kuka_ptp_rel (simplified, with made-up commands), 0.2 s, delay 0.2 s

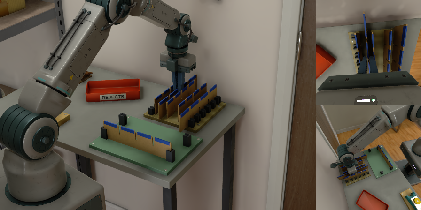R joints -3 46 5 77 -5 57 -1, 671 63 63, 0 0 -100, 17 -99 0, 8. Torso joints 474. Base. Camera -489 -968 869, 62 61 -49, 68 -73 -4

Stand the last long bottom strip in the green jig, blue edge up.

PTP_REL {A1 -0.03, A2 0.13, A3 -0.01, A4 0.08, A5 -0.01, A6 -0.20, A7 0.03}
GRIP(9.0)
